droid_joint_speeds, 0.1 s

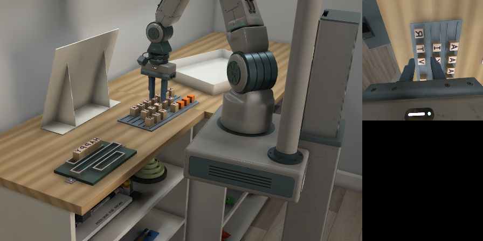R joints 45 27 20 128 -19 28 -89, 403 -176 897, -1 0 -100, 98 -18 -1, 34. Torso joints 543. Base. Camera -176 1294 1505, 29 -87 -40, -94 -34 5

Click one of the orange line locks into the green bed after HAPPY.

[0.62, 0.18, 0.00, -0.34, 0.03, 0.17, -0.62, 0.69, 0.000, 0.000, 0.000, 0.00]
